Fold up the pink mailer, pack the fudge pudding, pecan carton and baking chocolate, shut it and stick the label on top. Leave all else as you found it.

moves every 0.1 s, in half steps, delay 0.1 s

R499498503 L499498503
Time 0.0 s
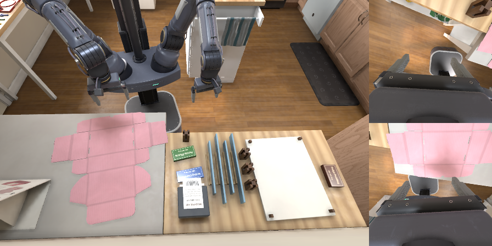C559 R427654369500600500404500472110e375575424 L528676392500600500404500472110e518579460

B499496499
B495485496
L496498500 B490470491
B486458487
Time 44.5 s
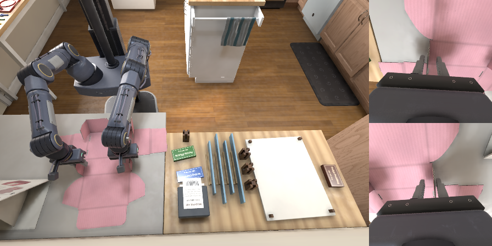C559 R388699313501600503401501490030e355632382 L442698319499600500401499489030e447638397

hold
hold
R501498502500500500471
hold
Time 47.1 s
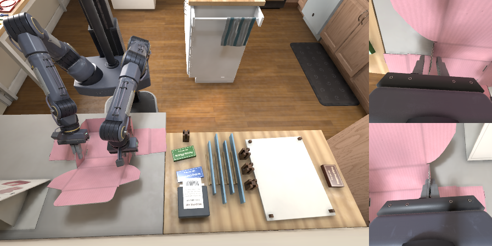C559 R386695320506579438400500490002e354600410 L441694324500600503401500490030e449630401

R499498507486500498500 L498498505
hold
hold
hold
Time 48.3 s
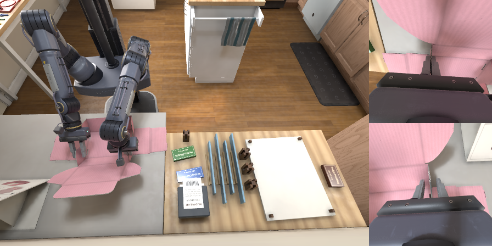C559 R386695321507573432400500490035e365599416 L441694325499600505401500490002e449630401

hold
R499498503500500500515 L501498502496500497500
R497498513504500500500e476496492 L500498504489500497500
R496498522507500501500e462490492 L498498510480500497500
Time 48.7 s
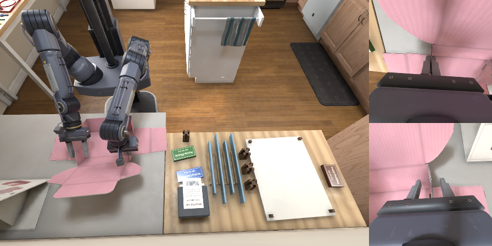C559 R386695322507573432400500490050e366599417 L441694325500600503401500490002e449630401

R493498535510500502500 L499496516470500498500
R492498547514498502500 L499498521461502495500
R491498552517498502500 L498500521459500494500
R491500552516500501500 L496502522459500494500
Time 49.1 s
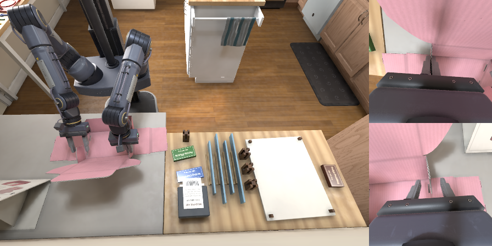C559 R384695331506580440401500490050e354595417 L441693329503597476401500489002e455611416

R492504547514500502500 L496504522460502496500
R492510545512500501500 L498506521461502495500
R492516542 L498508521461500495500
R496520540 L497510520463500494500
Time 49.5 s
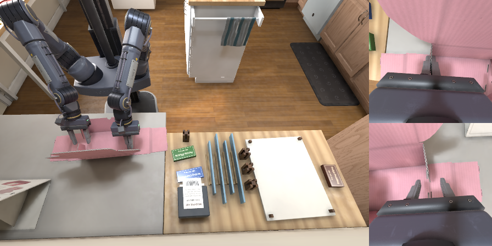C559 R383697340506585447401500490050e349593419 L441694333505587451401500490002e455602425

R498518530 L495510516470500495500
R497512520 L495506512483500498500
R497508513 L496506506490500498500
L497504504
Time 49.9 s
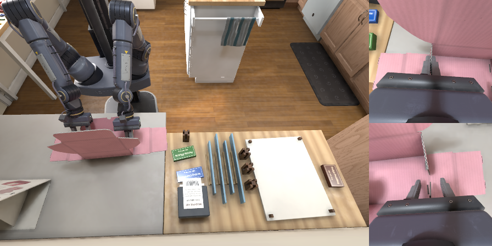C559 R382700345506585447401500490050e353592422 L440695336507576435401500489002e441596430

R499500503
hold
hold
R499506503
R500514504
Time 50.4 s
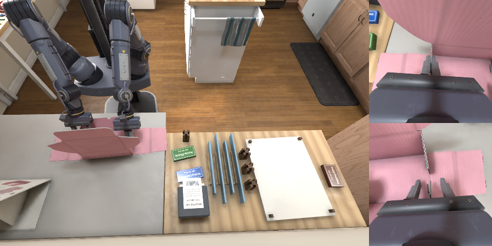C559 R382701346506585447401500490050e353592422 L440695336507575434401500489002e438596431

R498518505501498502500 L499504503500502500500
R500516504501498502497
R499512498500500500500
R503510487
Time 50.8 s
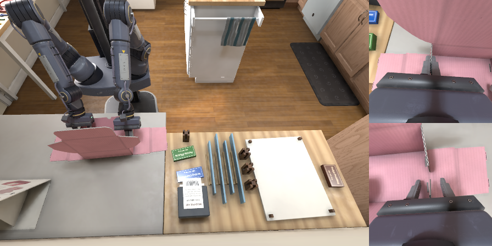C559 R383703347506585448401500488050e355593421 L440695336506574433400500490002e437596431

R502508479496500500497
R504508473496500500493 L498502501502500499500
R505510470
R506512472498502501496
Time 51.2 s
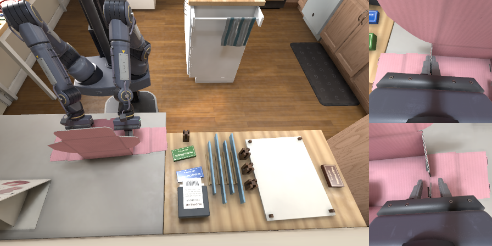C559 R383703342507585448401501488040e353595417 L440695336507574433401500490002e437596431

R507514474
R506516477
R505514484
R502514490494502501464
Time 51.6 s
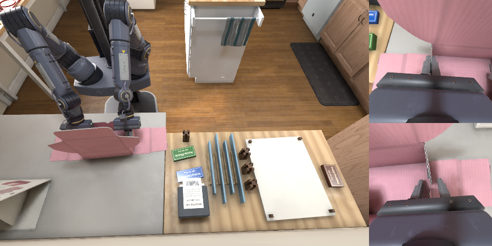C559 R385704337507586449401501488036e352597413 L440695336507574434401500490002e437596431

hold
R500510500
hold
L498502501502500499533
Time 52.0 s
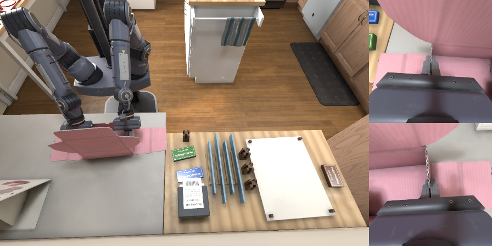C559 R385704336506586449401500488003e352597413 L440695336507574434400500490002e437596431

hold
hold
hold
L500500500500500500500
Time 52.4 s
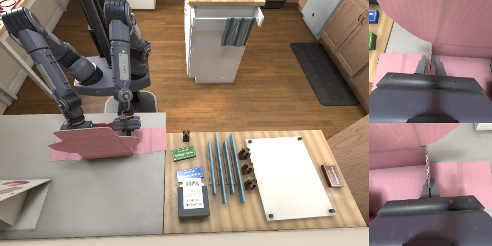C559 R385704336506586449401500488003e353597413 L440695336507575434401500490029e437596431

hold
L499496503
L497482515
L498466530
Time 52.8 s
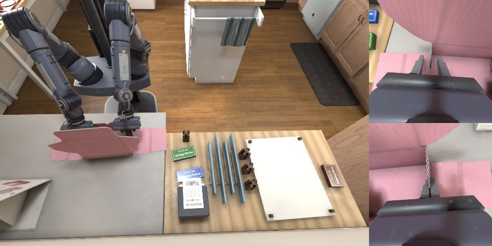C559 R385704336506585448401500489003e353597413 L440695337507575434401500490035e438596431

L506452546502500504500
L520450553505500506500
R498512501496500497500 L546468542511500512500
R498512501497500495500 L563490526514502518500e609514532
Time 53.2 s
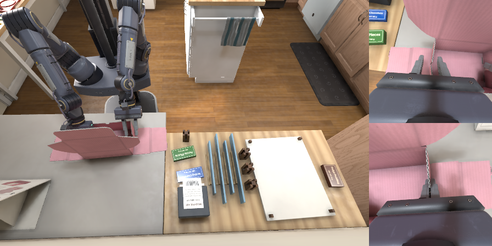C559 R385704336506585448401500489003e353597413 L443685346504577436401497490035e448591442

R494512501497500495500 L576500521517502520500e593520524
R486512503496500493500 L584502524519504524500e583524522
R476512506498500492500 L592504527521504527472
R465512507498500492500 L592510525519504528500
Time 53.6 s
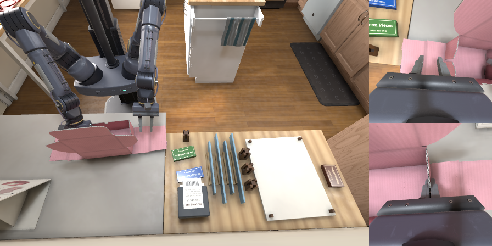C559 R384704337510585449401505489003e351597413 L461686351490584447402482490035e469594448

R461512507497500495500 L581528521516504530500
R466512504497500495500 L561556514505502531500
R474510502497500495500 L545568508499500528500
L530558505497498520500
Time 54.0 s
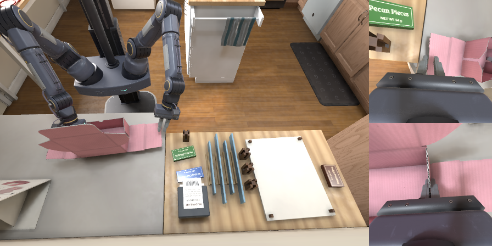C559 R379704338515585449401511490003e344596413 L477694354470584454408461490009e484603448

L515536503497500513500
L508518503
L504508503499500503500
R491510500 L498502501
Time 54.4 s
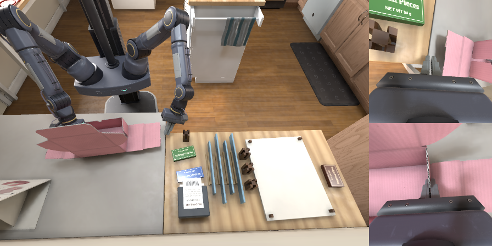C559 R378704338515585449401512490003e343596413 L480701355462580453412453491004e492611447

hold
hold
hold
hold
hold
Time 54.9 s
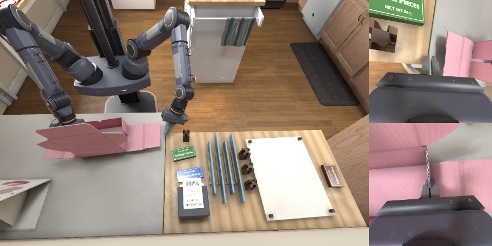C559 R378704338515585449401512490003e343596413 L480702355462580453412453490004e493611447

L497498499
hold
hold
hold
L484498495499500507500
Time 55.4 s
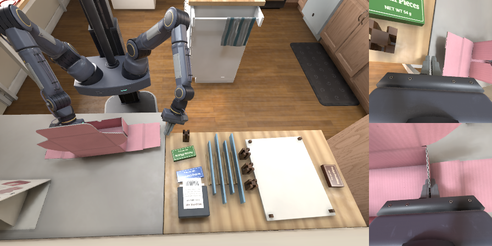C559 R378704338515585449401511490003e343595413 L480702354462580453412453490004e493611446

L472498490499502512500
L469498489498502514500
L470496490498502514500
R495512498497498504500 L479490495498500510500
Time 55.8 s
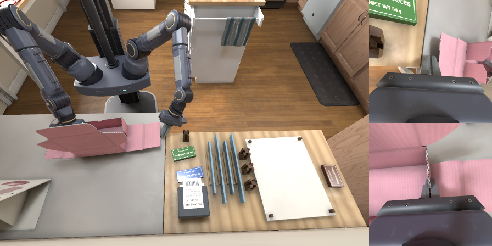C559 R378704338515585449401511490003e343595413 L475701352455576453417445491004e494613445

R495512498496498506500 L486486498
R496512497497498511500 L488482499
R496512497496500513500 L484478499500502500500
R496512497495500512500 L477464498
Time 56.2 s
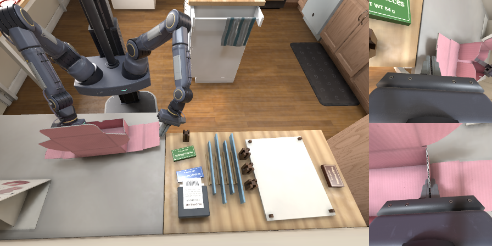C559 R378704338510585449401505489003e346595414 L473698352453574453418443492004e494613446

R495512498496498509500 L470452498500500500511
R495512498 L460442496
L450440494500500500526
L441448494
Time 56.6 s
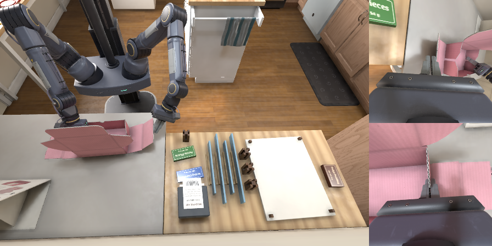C559 R378704338506585448401500489003e350595415 L466688351453574453418443492004e490608447

L434460494500500500539
L427470493
L420482494500500500520
L415496492
